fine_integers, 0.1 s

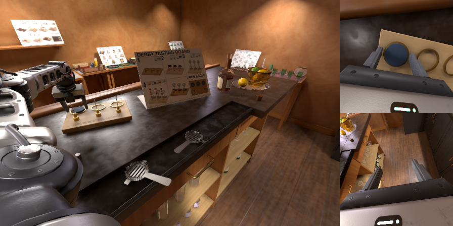R 530 -232 247, 84 12 -53, 14 -99 0, 76. L 198 839 42, 11 32 -94, 94 -33 0, 69. Base. Head 48 30. Camera 101 67 381, 58 64 -50, 74 -67 0
52992,-23231,24665,-26851,-1832,-14881,7642,19813,83923,4250,-23763,-16810,-4138,6902,0,0,0,8365,5227

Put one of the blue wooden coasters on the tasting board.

52994,-23225,24673,-26850,-1834,-14882,7642,19911,83912,4234,-23785,-16800,-4122,6904,-3,0,0,8335,5231
